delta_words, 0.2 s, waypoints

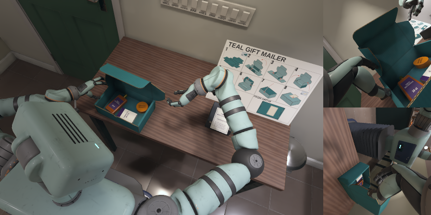R 63 687 440, -60 62 51, -56 14 -82, 26, tips 13 20 104, 17 59 105, 3 59 105. L -259 777 527, 51 81 30, -54 57 -63, 67, tips 15 -3 104, 17 -79 106, 4 -87 105. Base. Camera 1686, 2 87 49, 100 -2 0

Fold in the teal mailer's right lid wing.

R right 1 down 1 away 1 tipaway 0 close 1t500500500i500500500m500500500 L right 3 down 6 away 2 tipright 1 open 6t502506500i500500500m500500500 B500500500
